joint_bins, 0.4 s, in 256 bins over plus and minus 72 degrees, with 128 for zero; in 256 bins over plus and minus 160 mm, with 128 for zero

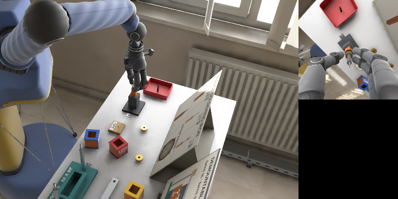R joints -24 137 36 131 -61 32 -127, 559 -302 141, 0 -1 -100, 36 -93 1, 24, tips 0 -24 177, 15 22 178, -15 22 178. Torso joints 492. Camera 409 -1487 1182, 13 71 -69, 99 -13 5

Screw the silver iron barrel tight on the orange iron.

129 130 126 128 130 129 72 40 128 128 128 128 128 128 128 128 128 128
